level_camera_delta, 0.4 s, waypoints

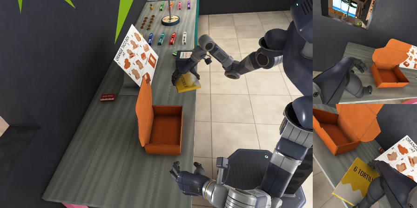R 75 775 934, 0 100 0, -98 0 -21, 96, tips 16 -22 117, 21 118 117, 4 117 118, -12 117 115, -28 110 98. L 23 689 373, -2 57 82, 100 -1 3, 48, tips 14 -15 124, 24 -78 125, 6 -79 125, -10 -41 67, -21 -39 60. Base. Camera 874, -9 70 71, 99 12 0

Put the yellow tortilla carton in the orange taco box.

R480480400500457500500t498516505i500490504m500495501r500496502l500501500 L499500501500500500499t500499500i500501500m500502500r500500500l501500500 B500500500
